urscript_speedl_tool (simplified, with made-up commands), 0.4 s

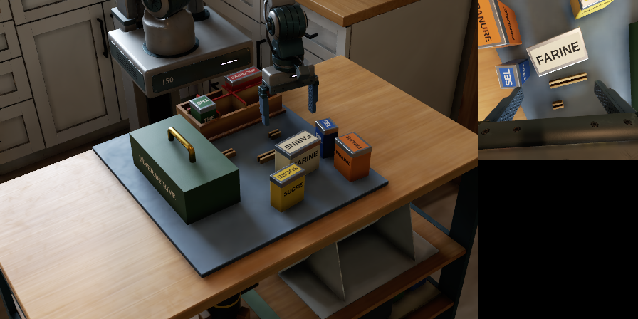R 89 871 1319, 3 100 -6, -92 0 -40, 110. Base. Camera 1015, -2 60 80, 100 3 0

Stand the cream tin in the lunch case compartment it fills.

speedl(in_tool([0.104, 0.008, 0.016, 0.01, -0.14, -0.54]), a=5)
rq_move(0)
set_base([0.000, 0.000, 0.000])
